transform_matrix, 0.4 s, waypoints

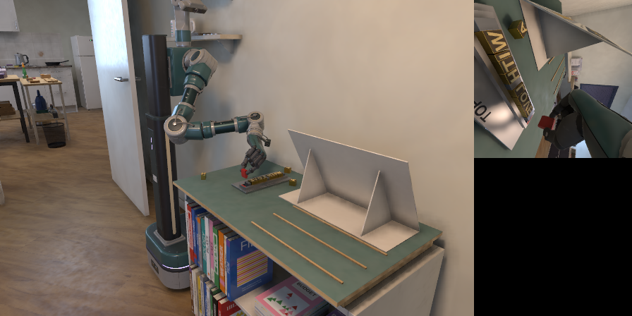R -9 -577 134, -72 -1 -70, 1 -100 1, 11, tips 16 27 124, 15 61 125, 7 45 63, -10 43 56, -22 42 51. Base. Camera -697 -1480 569, 55 77 -32, 81 -58 -1
matrix: 0.696 0.008 -0.718 -0.009 0.002 -1.000 -0.010 -0.577 -0.718 0.005 -0.696 0.134; gripper: 0.011; thumb: 0.016 0.027 0.124; index: 0.015 0.061 0.125; middle: 0.007 0.045 0.063; ring: -0.010 0.043 0.056; little: -0.022 0.042 0.051
base: 0.000 0.000 0.000

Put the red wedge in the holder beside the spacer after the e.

matrix: 0.668 -0.018 -0.744 -0.010 -0.014 -1.000 0.011 -0.578 -0.744 0.003 -0.668 0.125; gripper: 0.000; thumb: 0.016 0.033 0.123; index: 0.016 0.057 0.124; middle: 0.006 0.045 0.064; ring: -0.010 0.042 0.057; little: -0.021 0.041 0.052
